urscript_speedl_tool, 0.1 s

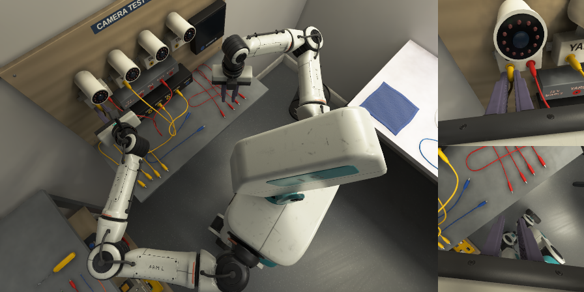R 69 796 486, 0 100 0, 100 0 -1, 26. L -380 755 406, -65 38 66, 72 1 70, 12. Base. Camera 1038, 4 94 34, 100 -4 0

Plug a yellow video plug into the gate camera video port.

speedl(in_tool([0.000, 0.000, 0.000, 0.00, 0.00, 0.00]), a=5) # right
rq_move(204) # right
speedl(in_tool([0.000, 0.000, 0.000, 0.00, 0.00, 0.00]), a=5) # left
rq_move(255) # left
set_base([0.000, 0.000, 0.00])
